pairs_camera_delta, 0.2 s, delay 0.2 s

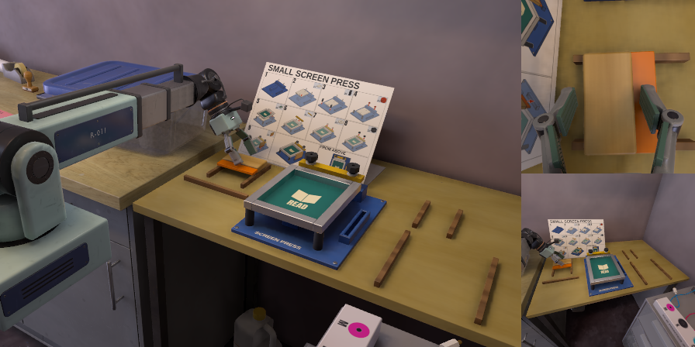R -43 -50 1430, 49 86 12, -49 38 -79, 69. Base. Camera 644, 4 -89 -45

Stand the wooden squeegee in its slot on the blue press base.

position x=+0 y=+1 z=+0 rotation rx=-0.1 ry=+0.0 rz=+0.0 grip=-21 | base forward=+0 left=+0 turn_left=+0.0
